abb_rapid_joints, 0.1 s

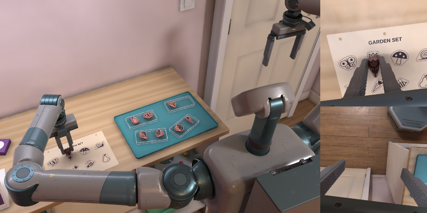R joints -8 134 23 107 135 -86 29, 455 -394 317, 0 0 -100, 0 100 0, 128. L joints 105 74 -104 99 -86 89 32, 542 529 42, 0 0 -100, 13 -99 0, 26. Torso joints 579. Base. Camera -389 473 1073, 68 -27 -68, -37 -93 0
T_ROB_R: MoveAbsJ [-8.2,134.5,23.2,107.4,135.0,-85.9,28.7], vmax, fine, tool0;
T_ROB_R: g_MoveTo 128.0;
T_ROB_L: MoveAbsJ [104.5,73.6,-104.1,98.9,-86.0,88.8,32.0], vmax, fine, tool0;
T_ROB_L: g_MoveTo 26.3;
Set_torso [579.4];
Set_base [0.0,0.0,0.0];

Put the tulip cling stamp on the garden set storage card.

T_ROB_L: MoveAbsJ [103.9,73.4,-104.3,98.5,-86.3,88.0,31.8], vmax, fine, tool0;
T_ROB_L: g_MoveTo 16.5;
